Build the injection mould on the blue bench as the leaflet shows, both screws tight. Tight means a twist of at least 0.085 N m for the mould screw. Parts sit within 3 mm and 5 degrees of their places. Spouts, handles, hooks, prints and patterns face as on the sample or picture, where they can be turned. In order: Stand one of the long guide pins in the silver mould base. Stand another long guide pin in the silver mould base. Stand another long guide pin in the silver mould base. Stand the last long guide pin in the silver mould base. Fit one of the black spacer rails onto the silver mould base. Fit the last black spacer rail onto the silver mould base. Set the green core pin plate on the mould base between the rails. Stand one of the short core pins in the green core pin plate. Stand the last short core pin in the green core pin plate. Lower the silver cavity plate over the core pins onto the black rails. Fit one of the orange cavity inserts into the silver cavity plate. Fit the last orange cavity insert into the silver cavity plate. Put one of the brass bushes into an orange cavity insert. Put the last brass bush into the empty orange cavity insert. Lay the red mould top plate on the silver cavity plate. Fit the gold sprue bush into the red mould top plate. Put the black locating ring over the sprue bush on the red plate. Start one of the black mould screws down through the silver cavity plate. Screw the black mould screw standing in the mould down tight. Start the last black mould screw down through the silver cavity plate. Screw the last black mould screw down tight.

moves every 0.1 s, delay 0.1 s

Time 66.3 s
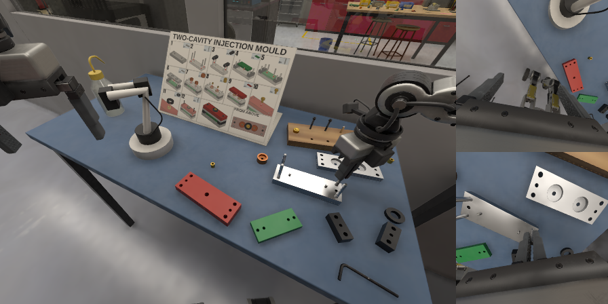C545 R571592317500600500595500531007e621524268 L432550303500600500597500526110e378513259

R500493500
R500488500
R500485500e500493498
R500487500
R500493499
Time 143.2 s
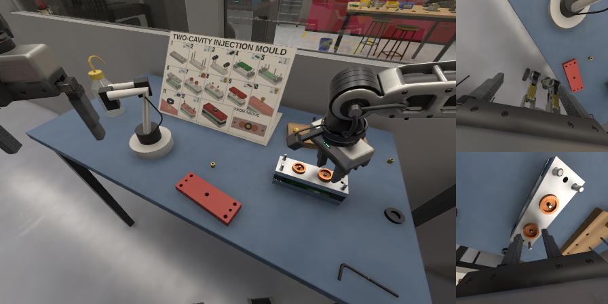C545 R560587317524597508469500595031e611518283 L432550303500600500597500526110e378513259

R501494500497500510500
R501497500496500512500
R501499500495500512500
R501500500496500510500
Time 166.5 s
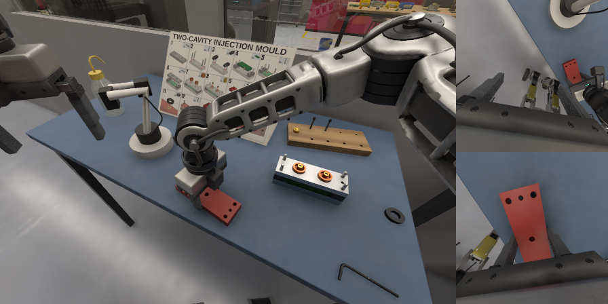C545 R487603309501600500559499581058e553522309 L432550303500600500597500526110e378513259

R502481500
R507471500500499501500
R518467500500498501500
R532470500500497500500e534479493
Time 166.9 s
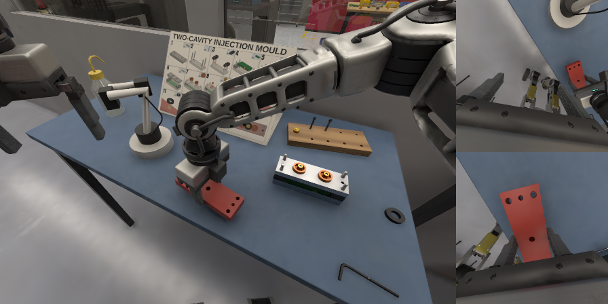C545 R489595309500600500558500582058e556518309 L432550303500600500597500526110e379513259

R542476499500496500500e542483490
R547482499500495500500e547489487
R549485498499495500500e548494484
R549485499499496499500e549493480
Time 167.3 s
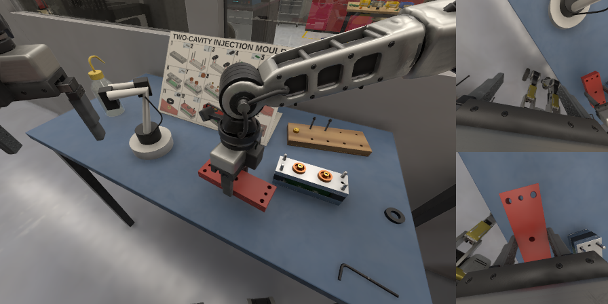C545 R507586309500600500553500585058e574512305 L432550303500600500597500526110e378513259

R549485499500496499500
R549485499500495500500
R549485499500495500500
R548485499500495500500
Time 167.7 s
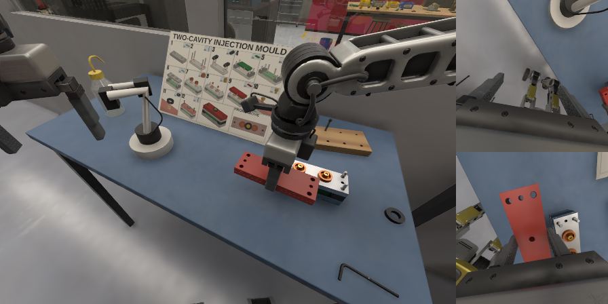C545 R528580308499600500547500589058e595510295 L432550303500600500597500526110e378513259

R544489499500496499500
R537497500500497499500
R526505500499498500500e518506481
R513509500499498500500
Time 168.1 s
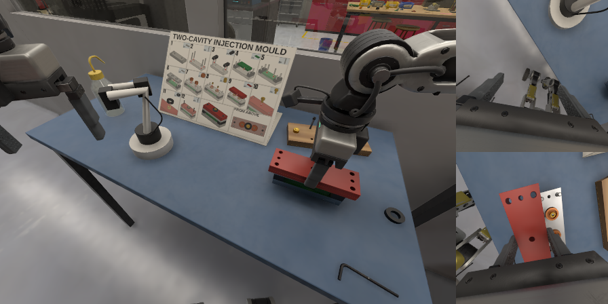C545 R545577308500600500542500591058e611514281 L432550303500600500597500526110e378513259

R504508500
hold
hold
R500498500
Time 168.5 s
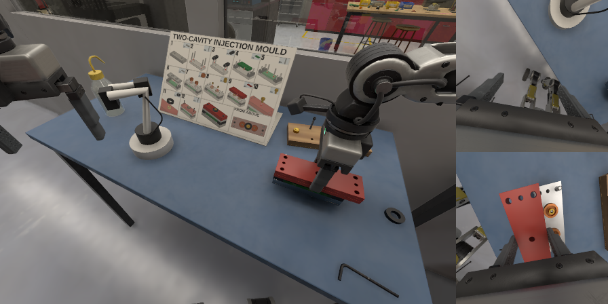C545 R547580308500600499540501592058e613515279 L432550303500600500597500526110e378513259

hold
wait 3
R503499506
R506499514
R510501523501501499500
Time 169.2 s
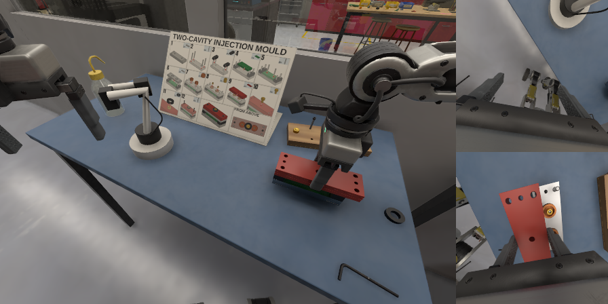C545 R548580310500600499540501592058e613515279 L432550303500600500597500526110e378513259

R511504527501501499500
R509508521
R505511511
R501510504
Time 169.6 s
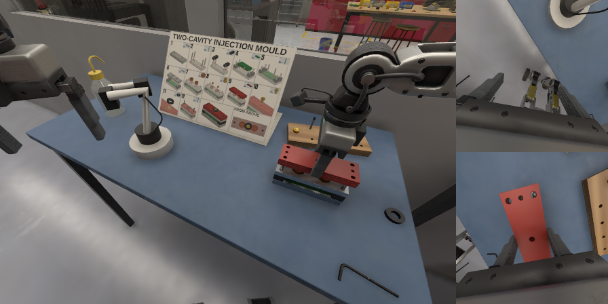C545 R552583319501600500541500591058e612517280 L432550303500600500597500525110e378513259

R500507501
R500508500
R500510499
R500510500
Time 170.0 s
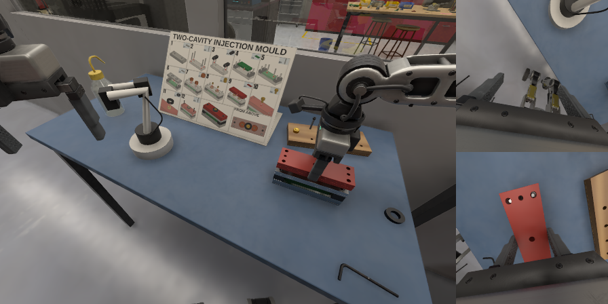C545 R552588320501600500541500591058e612519281 L432550303500600500597500526110e378513259

R500507500
R500503500
hold
hold
R500503500500500500510
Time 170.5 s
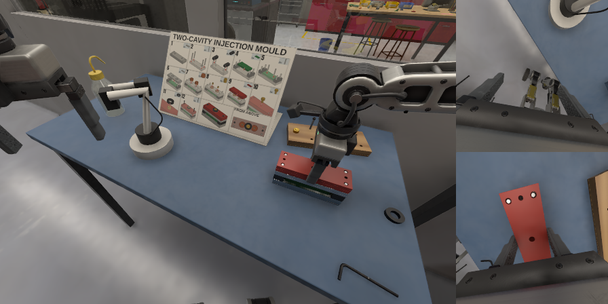C545 R553590320501600500541499591058e612520282 L432550303500600500597500526110e378513259

R500503500500500500509
hold
hold
R500496499
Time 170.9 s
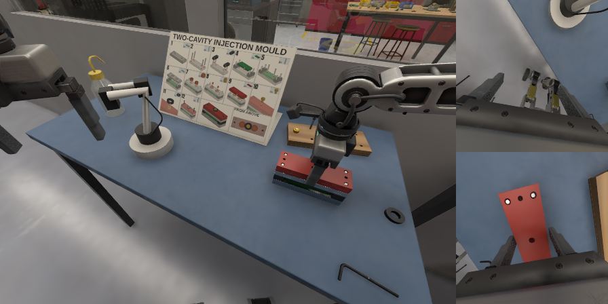C545 R552591320501600500541499591067e612520282 L432550303500600500597500526110e378513259

R500490500
R501483502
R503476506500498500500
R510479515500493500490e500491497
